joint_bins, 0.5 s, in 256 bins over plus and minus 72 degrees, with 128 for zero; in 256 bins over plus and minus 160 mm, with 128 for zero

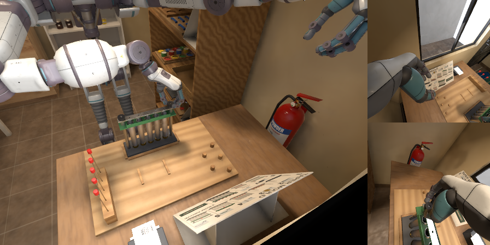R joints 86 17 -90 113 51 -64 47, 510 228 250, 0 0 -100, 59 81 0, 19, tips 21 38 153, 34 77 154, 9 78 154. L joints 101 37 -19 27 59 -106 -12, 809 542 596, -26 -47 -85, -96 21 18, 42, tips 22 -27 153, 30 -89 155, 6 -89 154. Torso joints 561. Base. Camera 1145 -17 807, -63 32 -71, 41 91 4

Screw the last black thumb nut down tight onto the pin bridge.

122 113 131 128 107 74 197 10 128 127 128 128 128 128 128 128 128 128 128 128 129 128 128 129 91 128 128 128 128 128 128 128 128 128 128 128 128 128
